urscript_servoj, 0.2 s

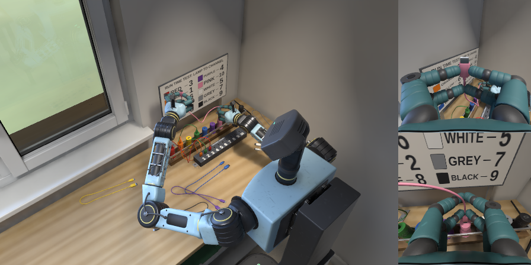R joints 16 20 -9 101 -1 -43 114, 667 -286 157, 96 -7 -28, -7 -100 -1, 0, tips 18 -5 131, 19 5 132, -19 9 132, -19 -7 132. L joints 65 31 -45 98 74 -32 87, 612 -9 432, 58 -81 0, -81 -58 0, 10, tips 19 13 108, 19 -14 109, -19 -7 109, -19 6 109. Torso joints 677. Base. Camera -286 624 1294, 56 -44 -70, -64 -77 -2
servoj([0.2807, 0.3462, -0.1535, 1.7654, -0.0173, -0.7462, 1.9834]) # right
rq_move(255) # right
set_thumb([0.018, -0.005, 0.131]) # right
set_index([0.019, 0.005, 0.132]) # right
set_middle([-0.019, 0.009, 0.132]) # right
set_ring([-0.019, -0.007, 0.132]) # right
servoj([1.1303, 0.5495, -0.7806, 1.7175, 1.2844, -0.5647, 1.5169]) # left
rq_move(232) # left
set_thumb([0.019, 0.013, 0.108]) # left
set_index([0.019, -0.014, 0.109]) # left
set_middle([-0.019, -0.007, 0.109]) # left
set_ring([-0.019, 0.006, 0.109]) # left
set_torso([0.677])
set_base([0.000, 0.000, 0.0000])

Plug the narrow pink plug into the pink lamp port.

servoj([0.2877, 0.3438, -0.1581, 1.7472, -0.0136, -0.7484, 1.9789]) # right
set_thumb([0.018, 0.007, 0.125]) # right
set_index([0.019, -0.014, 0.122]) # right
set_middle([-0.019, -0.010, 0.122]) # right
set_ring([-0.019, 0.012, 0.123]) # right
rq_move(255) # left
set_thumb([0.019, 0.011, 0.108]) # left
set_index([0.019, -0.010, 0.107]) # left
set_middle([-0.019, -0.003, 0.106]) # left
set_ring([-0.019, 0.002, 0.106]) # left
set_base([0.000, 0.000, 0.0002])
